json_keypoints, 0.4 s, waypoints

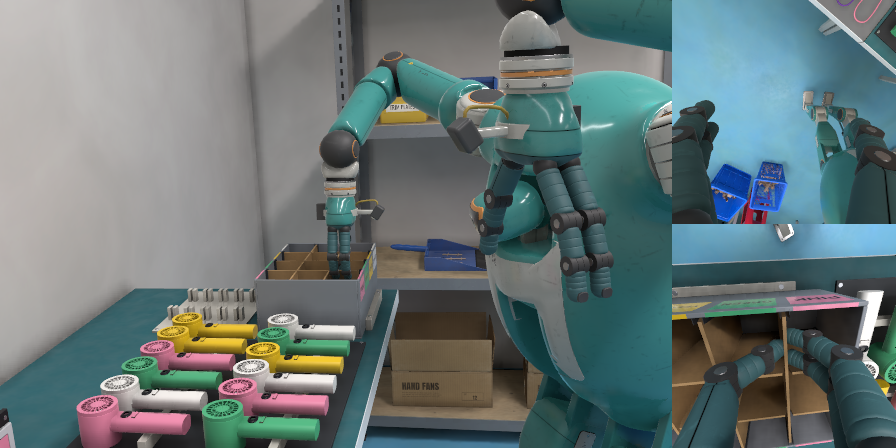R 291 -350 102, 6 8 -100, 49 87 9, 0, tips 0 -6 145, 12 7 146, -12 7 146. L 359 357 316, 0 0 -100, 0 -100 0, 126, tips 0 75 145, 12 -74 147, -12 -74 147. Base. Camera 720 868 497, -32 -92 -23, -94 34 -5
{"right": {"points": [284.6, -358.8, 221.5, 286.5, -358.4, 101.1, 296.2, -341.1, 102.9], "thumb": [0.0, -6.3, 144.6], "index": [11.5, 7.1, 146.2], "middle": [-11.5, 7.2, 145.6]}, "left": {"points": [359.3, 357.7, 436.2, 359.4, 284.3, 316.4, 359.4, 430.4, 316.1], "thumb": [0.0, 75.1, 145.4], "index": [11.5, -74.0, 146.6], "middle": [-11.5, -74.0, 146.6]}, "base": [0.0, 0.0, 0.000]}

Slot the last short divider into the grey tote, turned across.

{"right": {"points": [284.6, -359.6, 221.6, 285.8, -360.6, 101.0, 297.0, -340.7, 103.1], "thumb": [0.0, -10.4, 144.5], "index": [11.5, 11.1, 146.3], "middle": [-11.5, 11.2, 145.6]}, "left": {"points": [359.0, 357.6, 436.2, 359.1, 284.3, 316.3, 359.1, 430.4, 316.0]}, "base": [0.1, 0.1, 0.000]}
